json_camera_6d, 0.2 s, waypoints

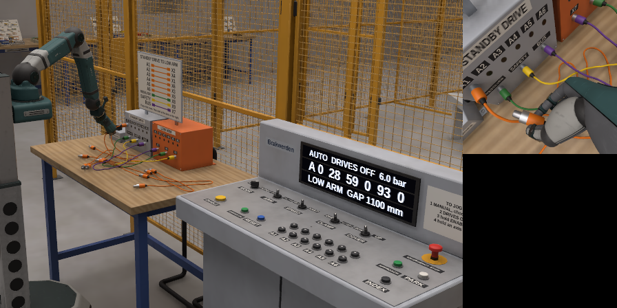R -653 -122 3411, -21 32 92, 71 70 -8, 4, tips 16 34 124, 16 62 125, 7 45 62. Base. Camera 1824, 2 -96 -28
{"arm": {"position": [-0.653, -0.122, 3.411], "rotation": [0.672, -0.638, 0.377, 0.709, 0.700, -0.080], "gripper": 0.004, "thumb": [0.016, 0.034, 0.124], "index": [0.016, 0.062, 0.125], "middle": [0.007, 0.045, 0.062]}, "base": [0.000, 0.000, 0.000]}

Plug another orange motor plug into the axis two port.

{"arm": {"position": [-0.603, -0.155, 3.449], "rotation": [0.940, -0.298, 0.169, 0.338, 0.885, -0.319], "gripper": 0.000, "thumb": [0.019, 0.059, 0.114], "index": [0.020, 0.038, 0.115], "middle": [0.007, 0.045, 0.062]}, "base": [0.000, 0.000, 0.000]}
